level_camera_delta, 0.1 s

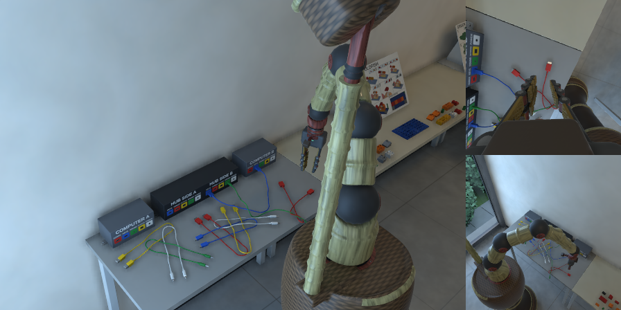R 350 1272 1597, -1 100 1, 88 1 -47, 31. Base. Camera 1423, 2 61 79, 100 -3 0

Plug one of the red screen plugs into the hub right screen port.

R513548501500518499500 B500500500
